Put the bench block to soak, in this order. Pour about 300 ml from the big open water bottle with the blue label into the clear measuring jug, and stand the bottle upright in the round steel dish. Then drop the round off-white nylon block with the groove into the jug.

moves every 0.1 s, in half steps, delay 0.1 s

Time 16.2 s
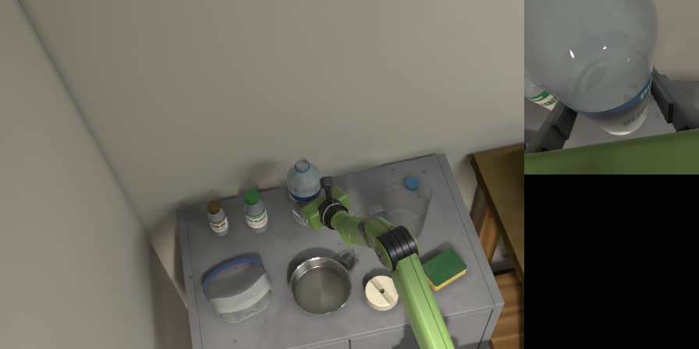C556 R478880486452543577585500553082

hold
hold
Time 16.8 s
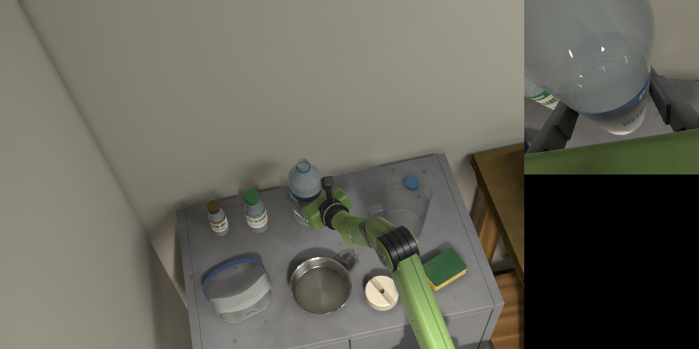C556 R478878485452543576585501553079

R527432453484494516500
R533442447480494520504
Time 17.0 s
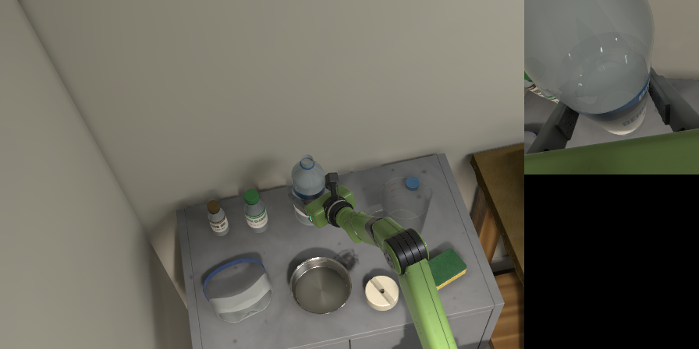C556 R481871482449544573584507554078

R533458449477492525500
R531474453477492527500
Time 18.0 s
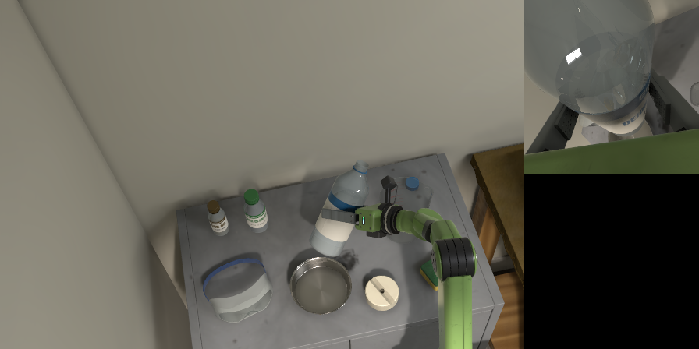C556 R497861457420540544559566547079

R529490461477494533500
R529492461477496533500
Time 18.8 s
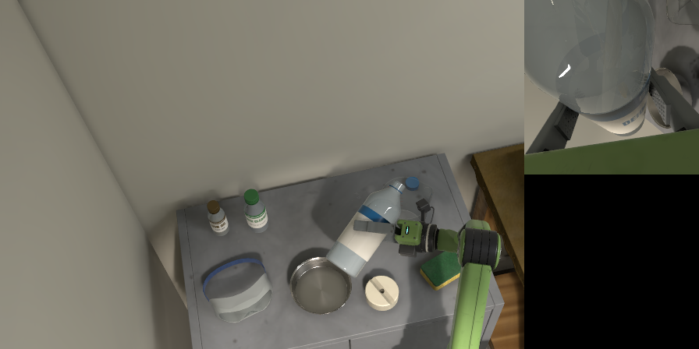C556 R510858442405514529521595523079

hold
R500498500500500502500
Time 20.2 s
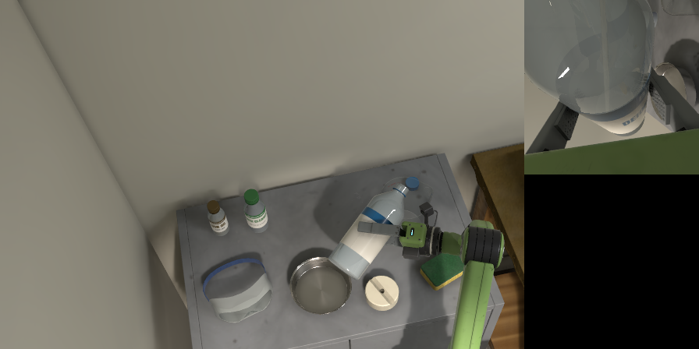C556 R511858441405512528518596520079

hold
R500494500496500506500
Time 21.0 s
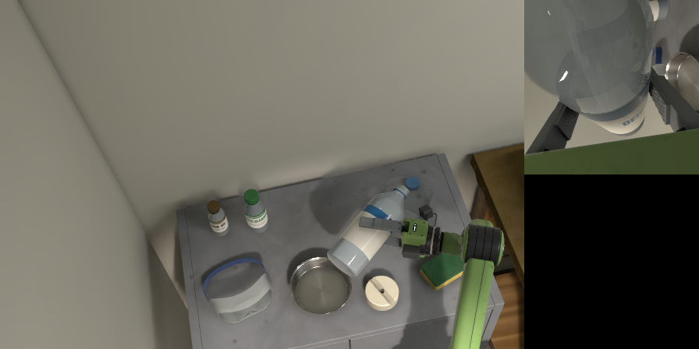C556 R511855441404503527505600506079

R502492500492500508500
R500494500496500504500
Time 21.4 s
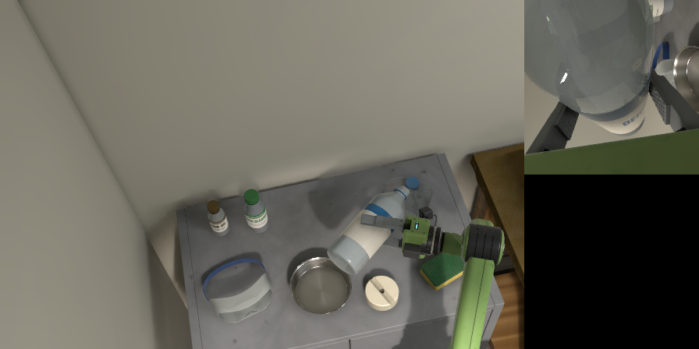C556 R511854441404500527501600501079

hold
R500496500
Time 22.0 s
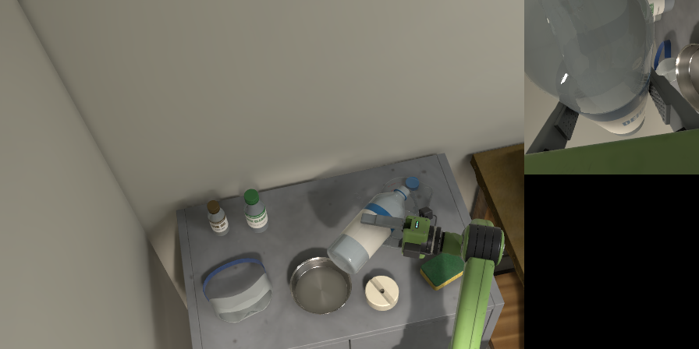C556 R511853441404500527499600499079

R500496502
R500496500498500502500
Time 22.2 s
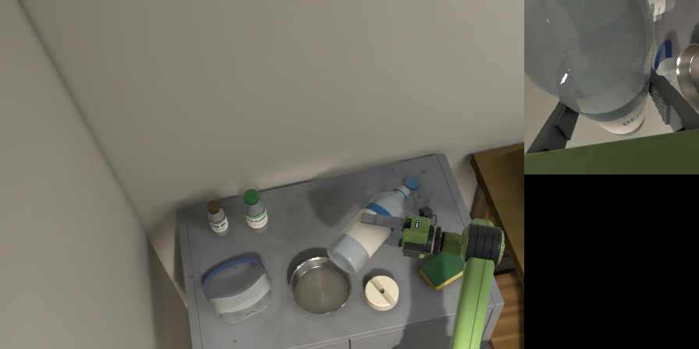C556 R511853441404499527499600499079

hold
R500496500498500502500
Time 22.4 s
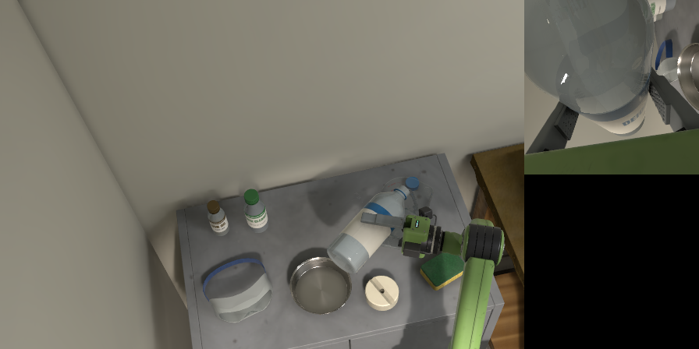C556 R511853441404499527499600498079

R500496500
R500496500
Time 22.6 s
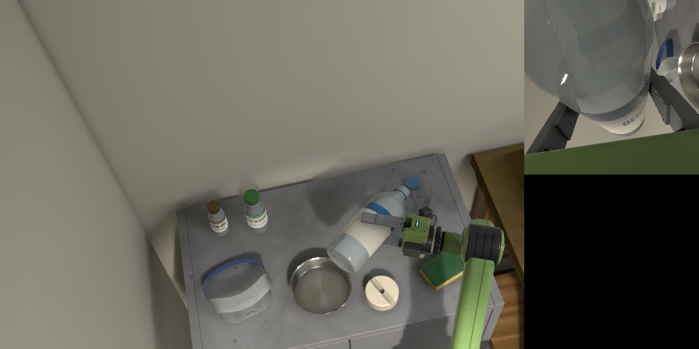C556 R511853441404499527498600498079

R500496500498500502500
R500496500
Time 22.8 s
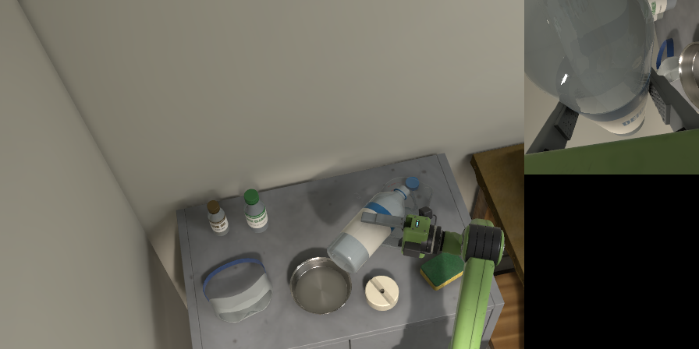C556 R511852441404499527498600497079

R500496500
R500496500500500502500
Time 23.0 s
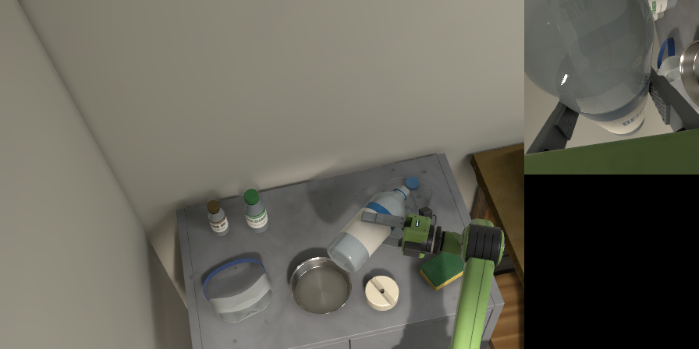C556 R511852441404498527497600497079

R500496500
R500496500498500502500
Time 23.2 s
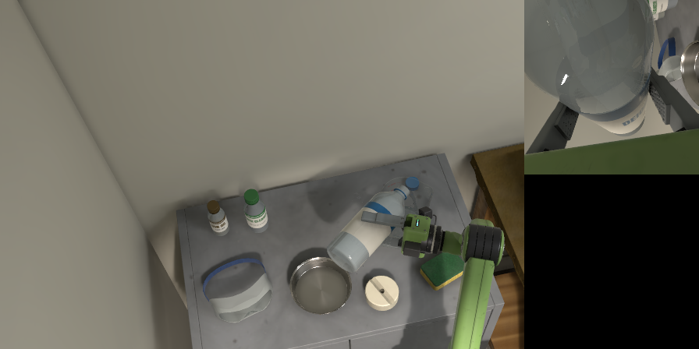C556 R511852441404498527497600496079

hold
R500496500
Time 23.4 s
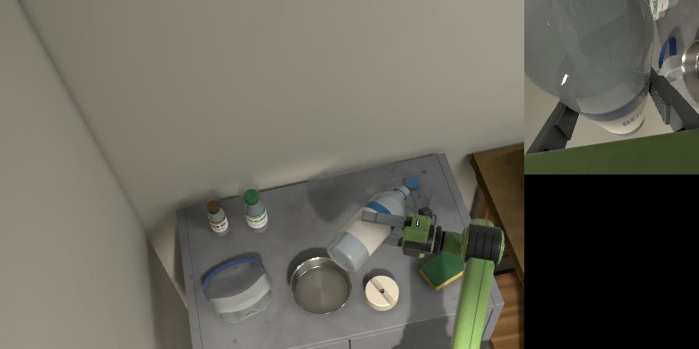C556 R511852441404498527496600496079

R500496500500500502500
hold
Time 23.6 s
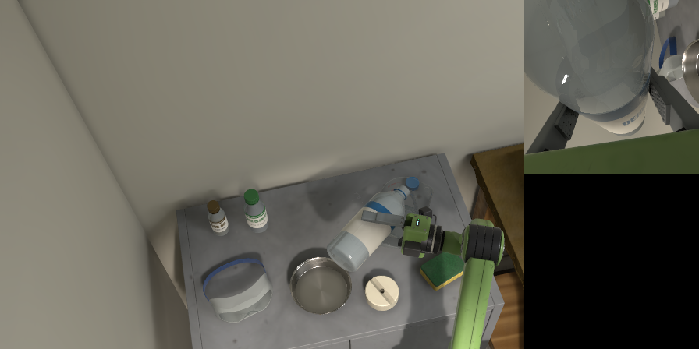C556 R511851441404498527496600496079

hold
hold
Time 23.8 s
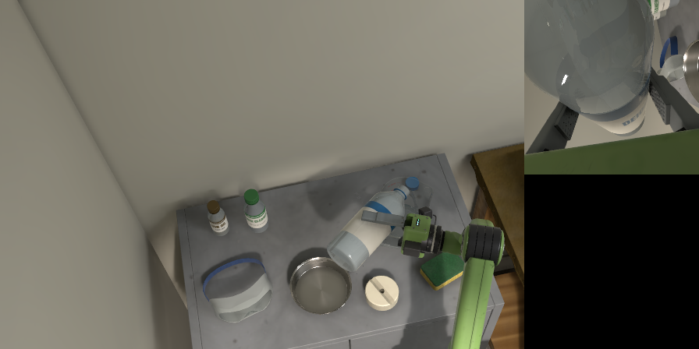C556 R511851441404497527496600496079

hold
hold
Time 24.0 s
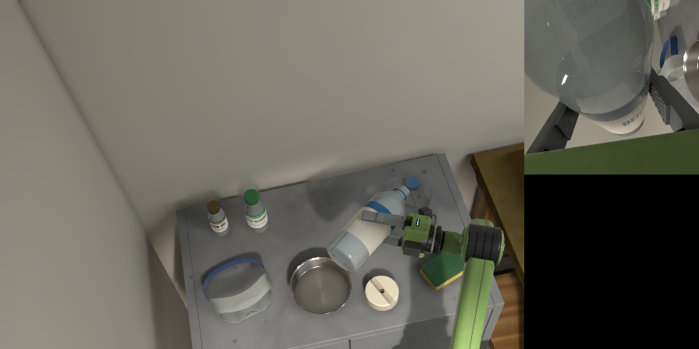C556 R511851441404497527496600495079

hold
hold
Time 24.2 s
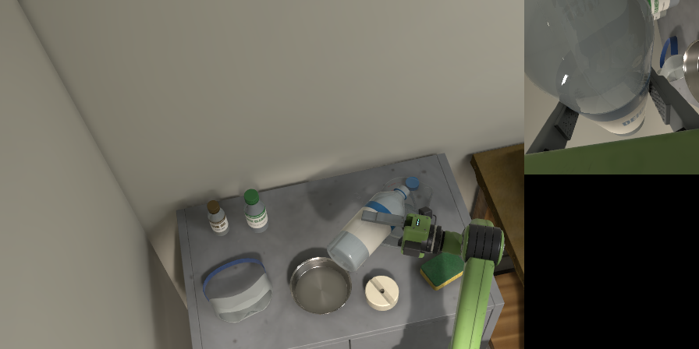C556 R511851441404497527496600495079

hold
hold
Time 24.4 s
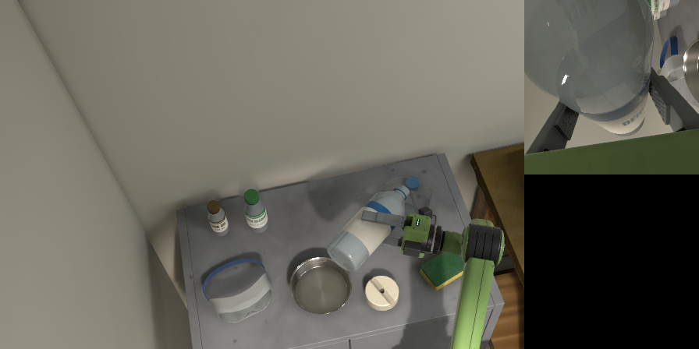C556 R511851441404497527496600495079

hold
hold
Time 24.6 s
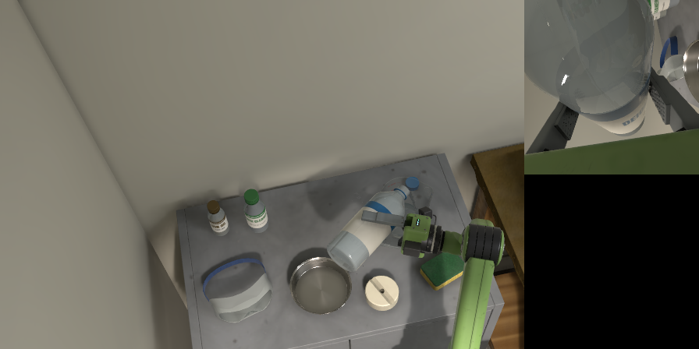C556 R511851441404497527496600495079

hold
hold
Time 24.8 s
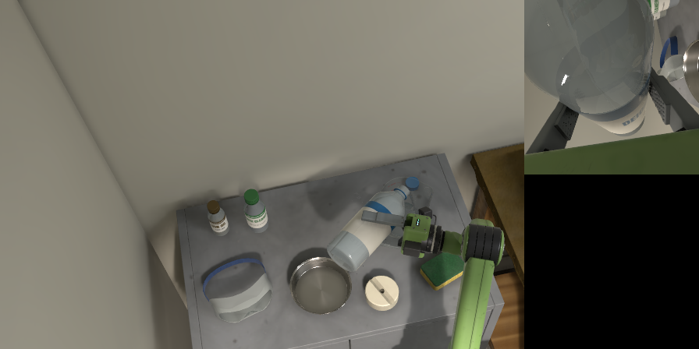C556 R511851441404497527496600495079

hold
hold
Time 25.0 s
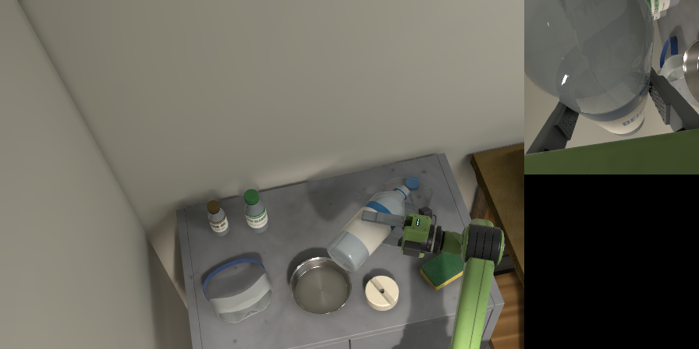C556 R511851441404497527496600495079

hold
R500498500498500500500
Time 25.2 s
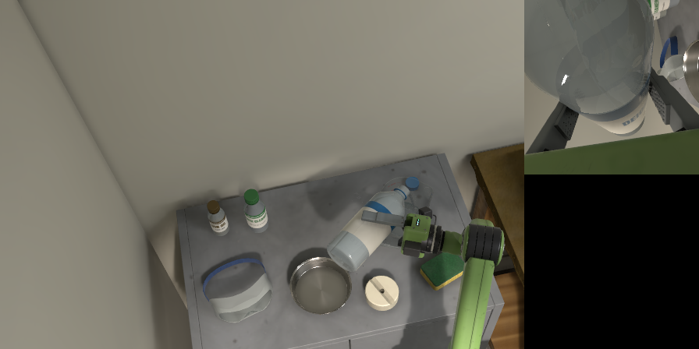C556 R511851441404497527496600495079

R500496500
hold
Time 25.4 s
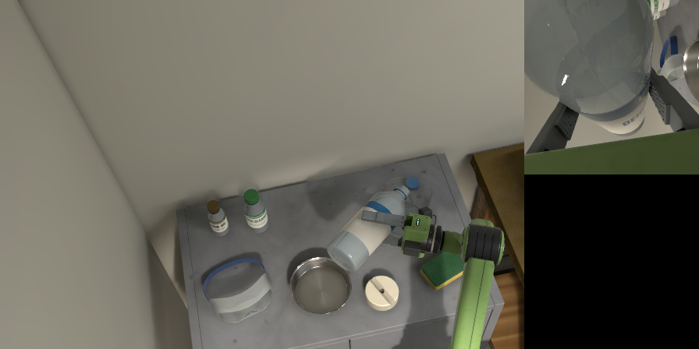C556 R511851441404497527496600494079

R500498500500500502500
hold
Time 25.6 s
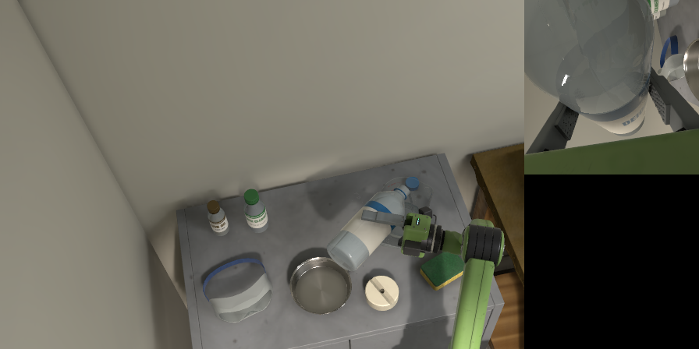C556 R511851441404497527496600494079

hold
hold
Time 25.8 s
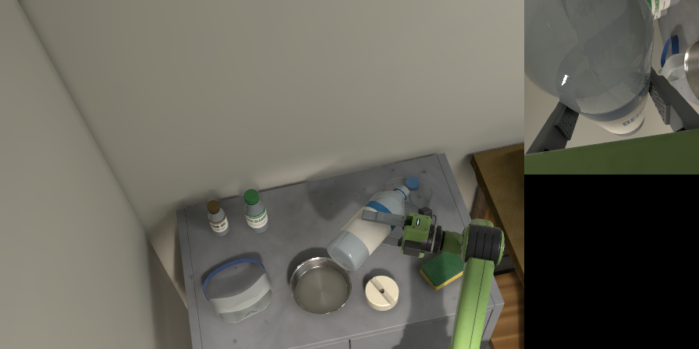C556 R511851441404497527495600494079

R500500500502500498500
R500506500508500494500
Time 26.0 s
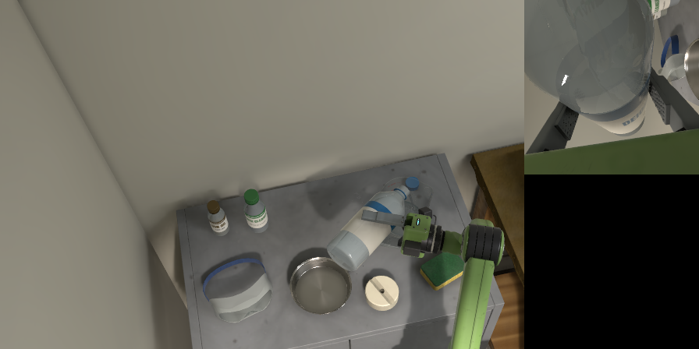C556 R511851441404497527495600494079

R500514500516500488500
R500520498522500482500
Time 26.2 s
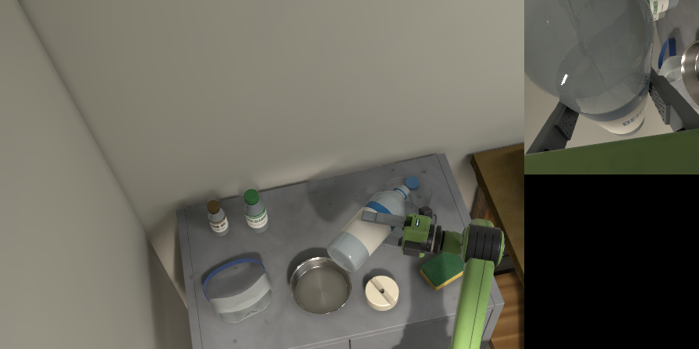C556 R511852441404499527498600498079

R498524498526500477500
R498524498527500475500
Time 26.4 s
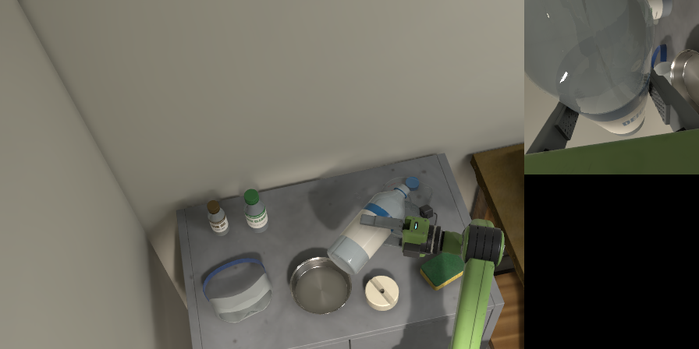C556 R511854441404504527506600507079

R496522498530500477500
R492516496530498481500
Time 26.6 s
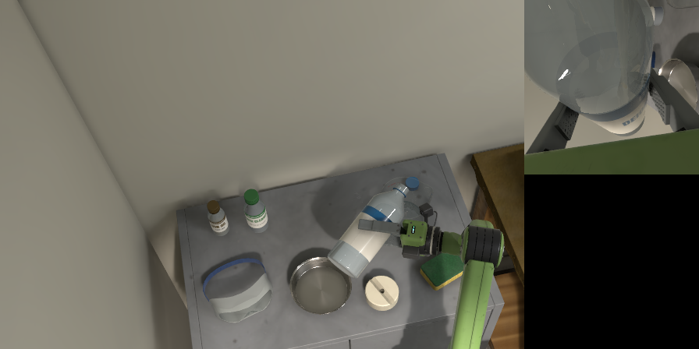C556 R511857441404509528515597518079

R486510494532496483500
R482504492532494487500
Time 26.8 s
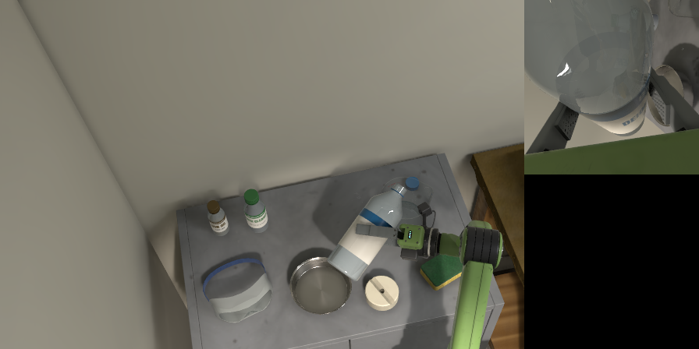C556 R510859440405513528521593529079

R480500488532492489500
R478500488532492489500
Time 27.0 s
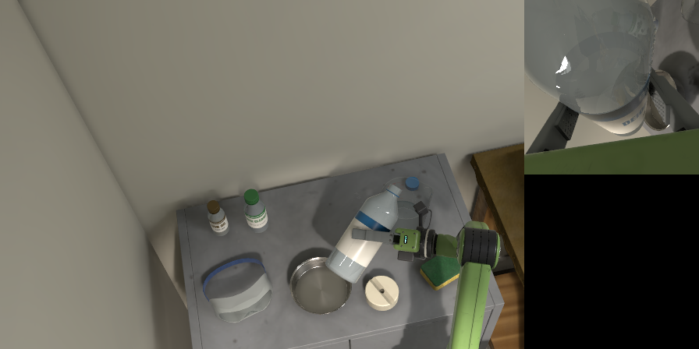C556 R508859439405514528525588541079

R476500489532492489500
R476500489532490489500
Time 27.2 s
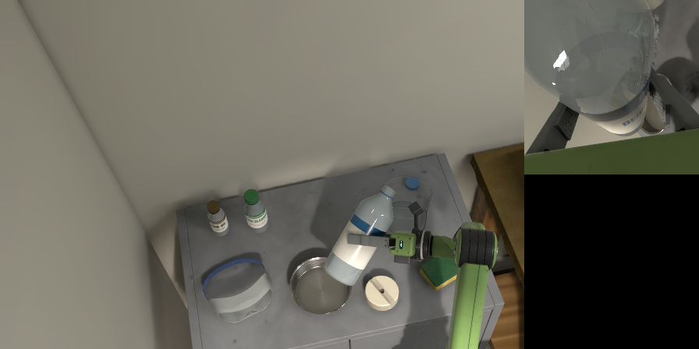C556 R505860438405515527527581552079

R476500489532488489500
R476500489532488489500
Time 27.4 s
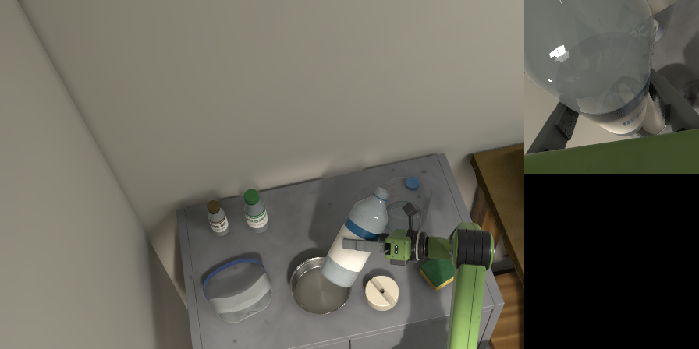C556 R502860437404516525528573563079

R474500487532488489500
R474500485530486489500
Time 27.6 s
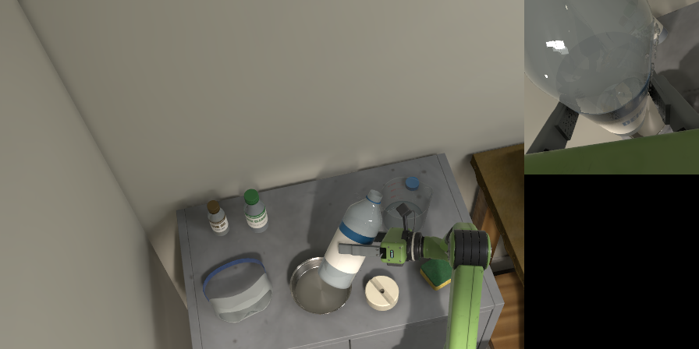C556 R500860436404517523528563572079

R472502485530484487500
R474502487530484487500
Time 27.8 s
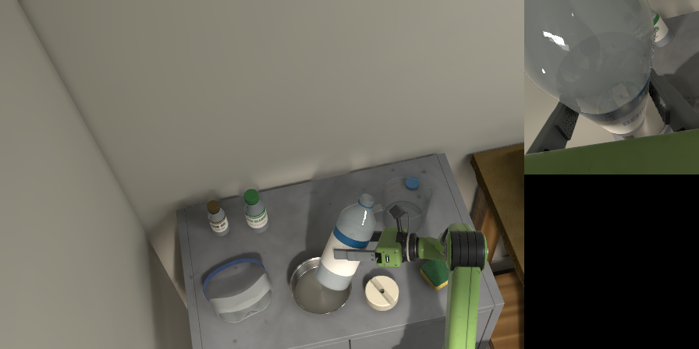C556 R497860434404519519527553580079

R472502487530484485500
R470504485528484485500
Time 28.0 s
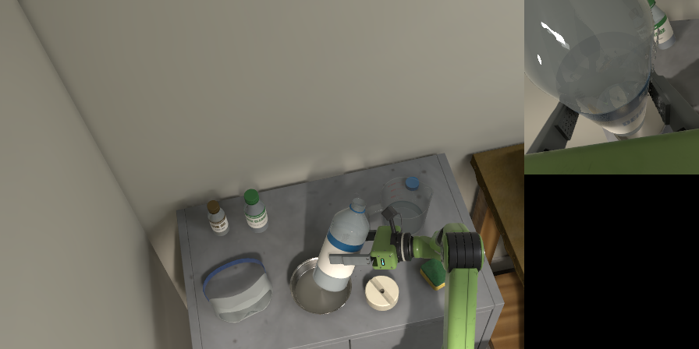C556 R494861433404522516524542587079

R470504485528484485500
R472504483528482485500
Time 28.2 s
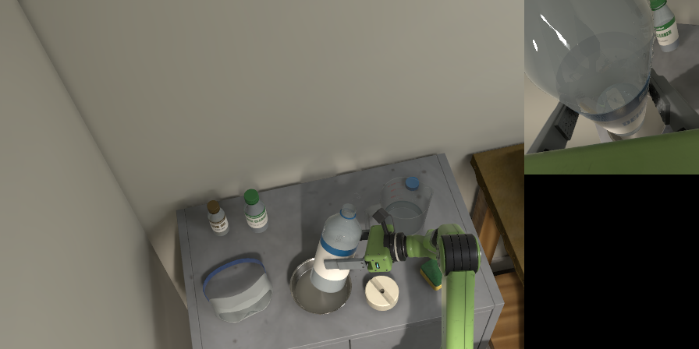C556 R491861431404526513521531593078

R470504483526482485500
R468506483526480483500
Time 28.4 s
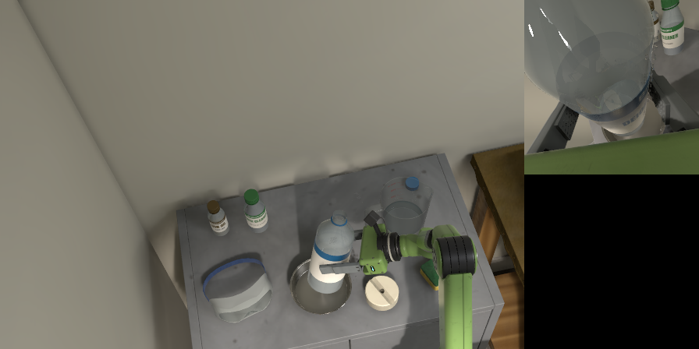C556 R488862429405530509516520597078

R470506483524480483500
R474504487520484486500
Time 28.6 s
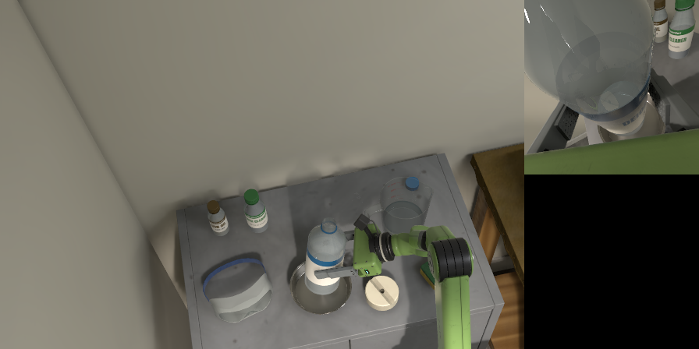C556 R484863427407536506510510599078

R480504488516488488500
R488502494510492494500
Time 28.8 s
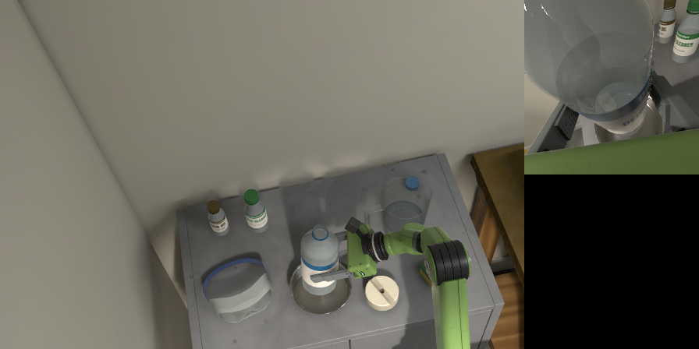C556 R481863426408540503505503600078

hold
hold
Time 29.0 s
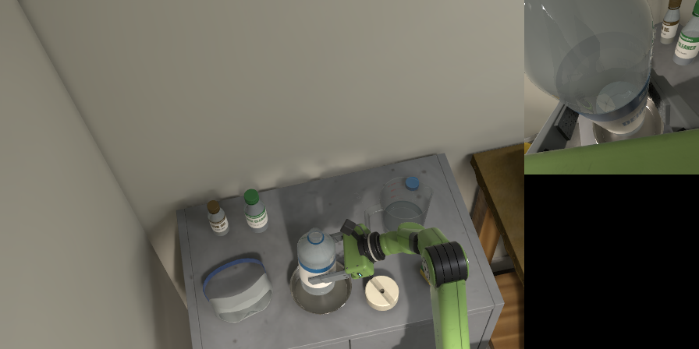C556 R480864425409542502502500600078

hold
hold
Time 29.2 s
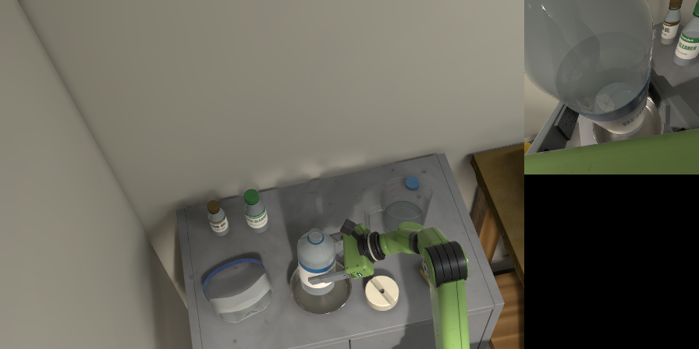C556 R480863425409542502502500600078

R500498500500500498500
hold
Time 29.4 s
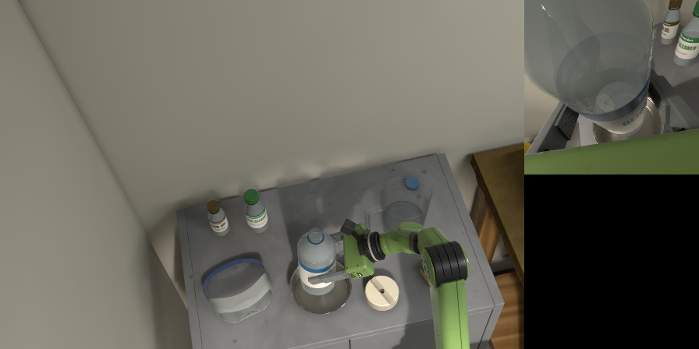C556 R480863425409542502502500600078

R500498498500500500500
hold
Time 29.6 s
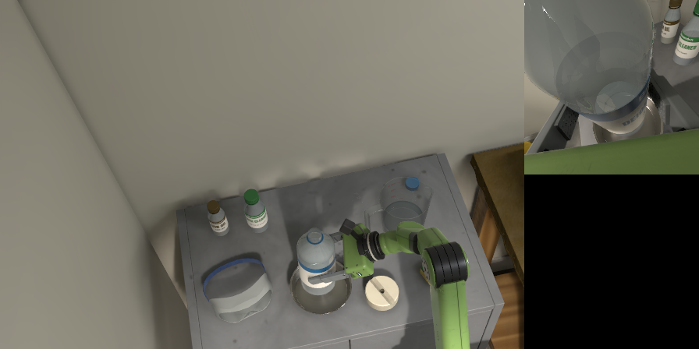C556 R480863425410543502502500600078

hold
hold
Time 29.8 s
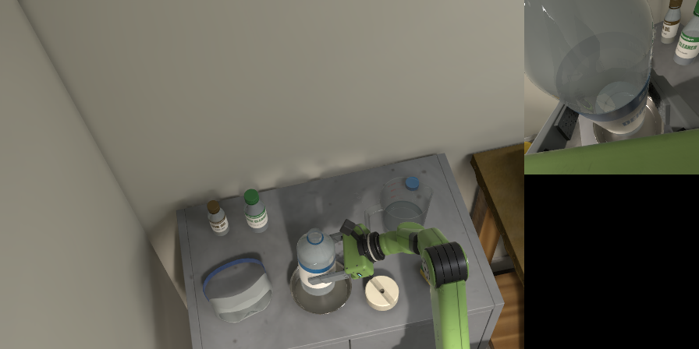C556 R480863425409542502502500600078

hold
hold
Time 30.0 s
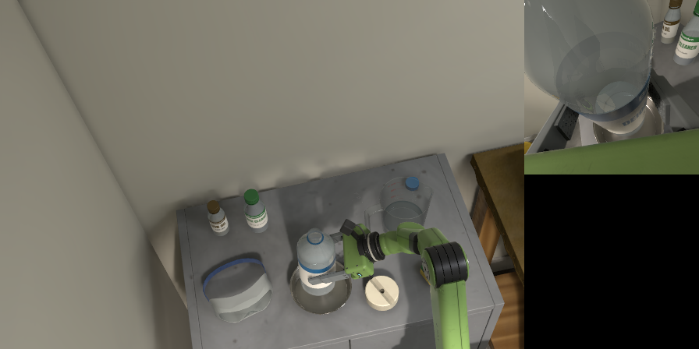C556 R480863425409542502502500600078

hold
R500512500
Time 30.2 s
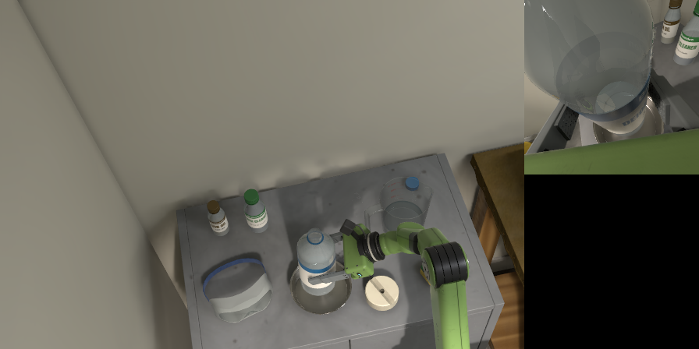C556 R480863425409542502502500600078

R500528500
R502540500
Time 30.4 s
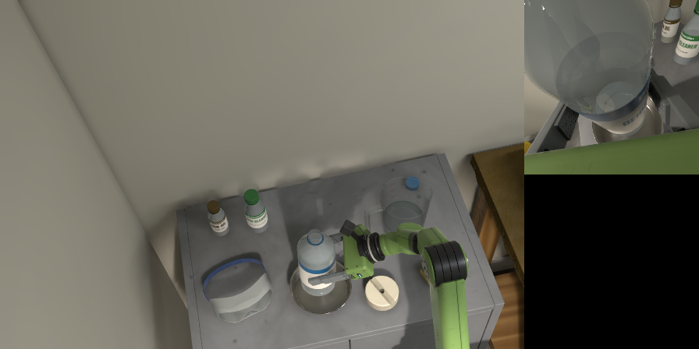C556 R480865425409542502502500600078

R502546502
R502540500
